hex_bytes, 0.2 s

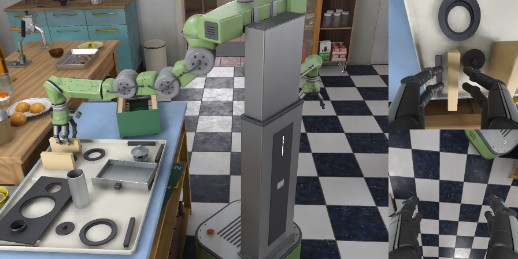R 579 1031 2038, 0 100 0, -100 0 -1, 126, tips 18 -74 147, 18 74 147, -18 74 147, -18 -74 147. L -609 899 1564, 0 100 0, -17 0 -98, 37, tips 18 26 147, 18 -27 146, -18 -27 147, -18 27 146. Base. Camera 1756, -3 49 87, 100 5 0

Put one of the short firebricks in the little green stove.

800800800800800800000800800800800800800800800800800800800800800800800800800DB480078780080087580080087780080078B800800800800
